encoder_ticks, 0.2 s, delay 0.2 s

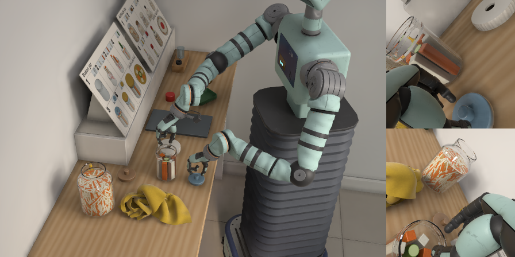R joints 64 2 -51 65 49 -91 81, 543 101 168, 0 0 -100, 98 18 0, 12, tips 13 22 104, 12 57 106, 5 36 62. L joints 15 29 -32 106 41 -78 44, 435 150 42, 0 0 -100, -94 34 0, 18, tips 13 -18 104, 13 -61 105, 5 -37 63. Torso joints 375. Base. Camera 742 1570 1383, -16 -77 -61, -98 19 2
2781,2073,1464,2790,2603,1015,2971,12,13,22,104,12,57,106,5,36,62,2223,2378,1687,3259,2517,1158,2553,18,13,-18,104,13,-61,105,5,-37,63,375,0,0,2048

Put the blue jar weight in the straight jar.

2781,2073,1464,2790,2603,1015,2971,12,13,22,105,12,57,106,5,36,62,2216,2372,1677,3230,2488,1202,2537,18,12,-18,105,12,-61,105,5,-37,62,375,0,0,2048
